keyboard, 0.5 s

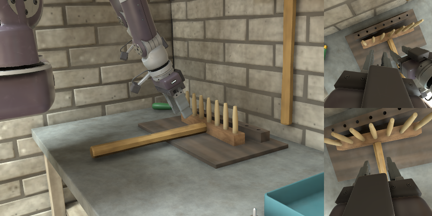R 45 257 1018, 39 90 19, 42 1 -91, 50. L 20 167 1118, 52 85 -5, -9 0 -100, 25. Base. Camera 348, -1 23 97, 100 5 0

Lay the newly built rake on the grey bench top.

R> d15 f51 w4
